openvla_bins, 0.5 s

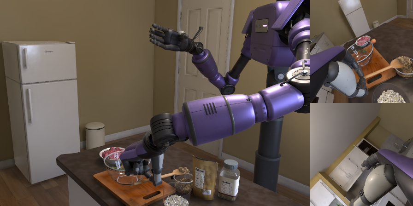R 89 -421 1713, -18 9 -98, -94 -30 15, 168, tips 26 -19 216, 37 182 218, 7 183 219, -22 184 213, -49 181 180. L -20 309 1161, 9 91 41, 64 26 -72, 0, tips 29 -66 196, 32 -94 198, 11 -78 115, -17 -74 103, -36 -67 95. Camera 702, 2 -97 -25

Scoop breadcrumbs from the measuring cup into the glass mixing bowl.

128 128 128 128 128 128 255 128 128 128 128 128 128 128 128 128 128 128 128 128 128 128 128 125 127 149 134 105 0 128 128 128 128 128 128 128 128 128 128 128 128 128 128 128
